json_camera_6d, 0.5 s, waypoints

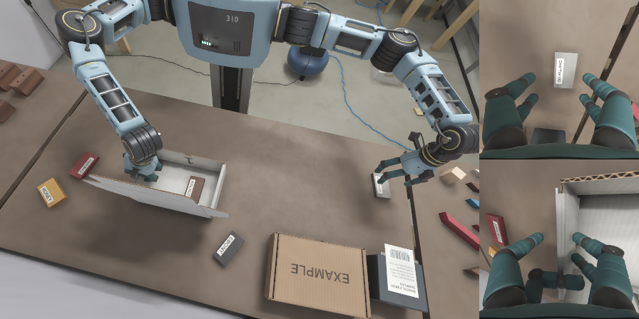R -311 36 675, -41 34 85, 89 37 28, 41, tips 19 -30 131, 19 27 131, -19 27 131, -19 22 86. L 483 54 674, -6 45 89, 100 9 2, 68, tips 18 42 131, 19 -42 131, -19 -42 131, -19 42 131. Base. Camera 1489, 6 -45 -89
{"right": {"position": [-0.311, 0.036, 0.675], "rotation": [0.216, -0.868, 0.448, 0.886, 0.366, 0.283], "gripper": 0.041, "thumb": [0.019, -0.030, 0.131], "index": [0.019, 0.027, 0.131], "middle": [-0.019, 0.027, 0.131], "ring": [-0.019, 0.022, 0.086]}, "left": {"position": [0.483, 0.054, 0.674], "rotation": [0.075, -0.889, 0.451, 0.995, 0.093, 0.018], "gripper": 0.068, "thumb": [0.018, 0.042, 0.131], "index": [0.019, -0.042, 0.131], "middle": [-0.019, -0.042, 0.131], "ring": [-0.019, 0.042, 0.131]}, "base": [0.000, 0.000, 0.000]}

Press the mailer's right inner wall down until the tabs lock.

{"right": {"position": [-0.317, 0.043, 0.692], "rotation": [0.216, -0.867, 0.449, 0.881, 0.372, 0.294], "gripper": 0.042, "thumb": [0.019, -0.030, 0.131], "index": [0.019, 0.027, 0.132], "middle": [-0.019, 0.026, 0.133], "ring": [-0.019, 0.021, 0.087]}, "left": {"position": [0.482, 0.054, 0.674], "rotation": [0.075, -0.889, 0.451, 0.995, 0.093, 0.018], "gripper": 0.069, "thumb": [0.018, 0.042, 0.132], "index": [0.019, -0.042, 0.131], "middle": [-0.019, -0.042, 0.131], "ring": [-0.019, 0.043, 0.131]}, "base": [0.000, 0.000, 0.000]}
